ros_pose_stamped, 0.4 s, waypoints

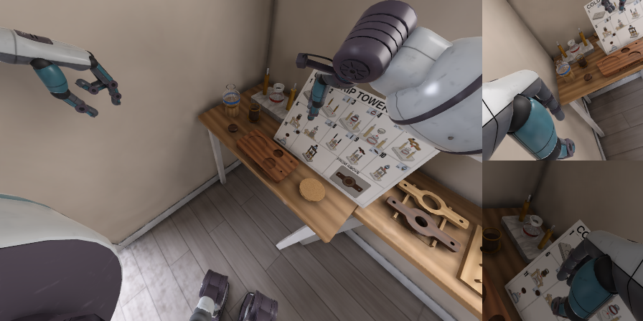R 690 -42 220, 1 0 -100, 100 2 1, 31, tips 21 32 153, 30 83 155, 6 84 154. L 420 479 293, 0 0 -100, -94 35 0, 22, tips 21 -29 154, 22 -87 155, 9 -55 93. Base. Camera 220 25 556, 52 19 -83, 35 -94 0
right_pose: {position: {x: 0.6896, y: -0.0416, z: 0.2199}, orientation: {x: 0.701, y: 0.713, z: 0.005, w: 0.002}}
right_gripper: {position: 0.0308}
right_thumb: {thumb_x: 0.0214, thumb_y: 0.0324, thumb_z: 0.1533}
right_index: {index_x: 0.0297, index_y: 0.0834, index_z: 0.1546}
right_middle: {middle_x: 0.0060, middle_y: 0.0837, middle_z: 0.1544}
left_pose: {position: {x: 0.4197, y: 0.4790, z: 0.2928}, orientation: {x: -0.571, y: 0.821, z: -0.001, w: 0.001}}
left_gripper: {position: 0.0216}
left_thumb: {thumb_x: 0.0213, thumb_y: -0.0288, thumb_z: 0.1536}
left_index: {index_x: 0.0222, index_y: -0.0870, index_z: 0.1550}
left_middle: {middle_x: 0.0090, middle_y: -0.0546, middle_z: 0.0930}
base: {forward: 0.0000, left: 0.0000, turn_left: 0.000}

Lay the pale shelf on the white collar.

right_pose: {position: {x: 0.6142, y: -0.1716, z: 0.2127}, orientation: {x: 0.688, y: 0.726, z: 0.001, w: 0.001}}
right_gripper: {position: 0.0303}
right_thumb: {thumb_x: 0.0216, thumb_y: 0.0325, thumb_z: 0.1533}
right_index: {index_x: 0.0297, index_y: 0.0833, index_z: 0.1547}
right_middle: {middle_x: 0.0056, middle_y: 0.0837, middle_z: 0.1544}
left_pose: {position: {x: 0.4194, y: 0.4790, z: 0.2927}, orientation: {x: -0.571, y: 0.821, z: 0.000, w: 0.001}}
left_gripper: {position: 0.0212}
left_thumb: {thumb_x: 0.0219, thumb_y: -0.0290, thumb_z: 0.1536}
left_index: {index_x: 0.0229, index_y: -0.0865, index_z: 0.1550}
left_middle: {middle_x: 0.0090, middle_y: -0.0547, middle_z: 0.0932}
base: {forward: -0.0001, left: -0.0001, turn_left: 0.000}
